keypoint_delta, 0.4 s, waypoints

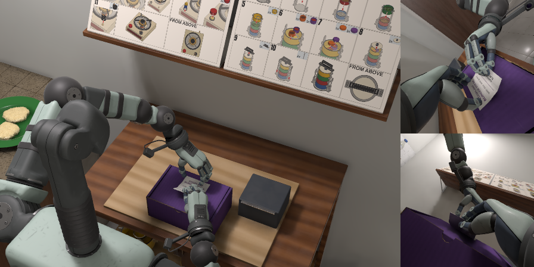R -44 1167 982, -30 44 85, 16 -85 50, 0, tips 13 35 104, 18 45 105, 3 42 105, -11 39 102. L -26 1161 1033, 0 100 1, -89 0 46, 43, tips 13 -11 104, 17 -67 105, 3 -67 106, -10 -68 102. Base. Camera 1286, 0 69 72, 100 1 0

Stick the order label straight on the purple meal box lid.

R500500500499504498501496502t500512496i499493497m501494497r500500500 L503513496495500502503500498t500501500i500500500m500500500r500499500 B500500500
